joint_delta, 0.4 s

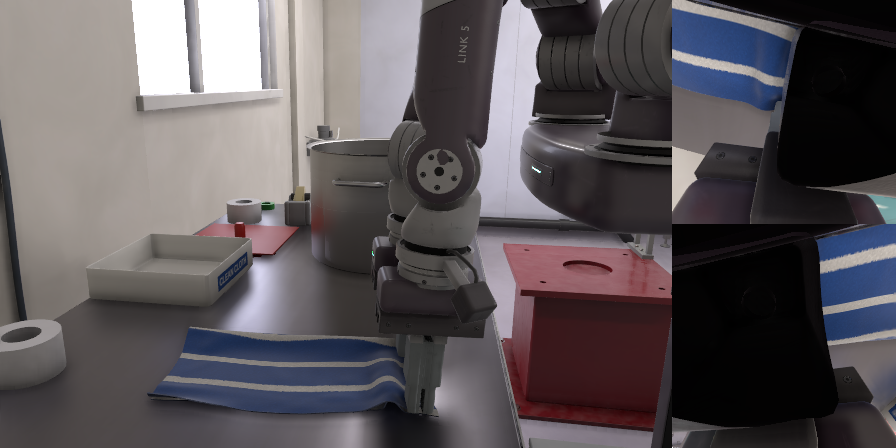R joints -58 46 29 79 -5 24 -38, 294 178 18, 5 1 -100, 98 19 5, 5. L joints 25 3 75 98 -31 0 -73, 277 290 20, 6 3 -100, -98 -19 -6, 2. Torso joints 830. Base. Camera 268 770 315, 18 -95 -25, -98 -19 -1

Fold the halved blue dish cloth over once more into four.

R531448479518525539454499 L479638169696514502502500 B500500500
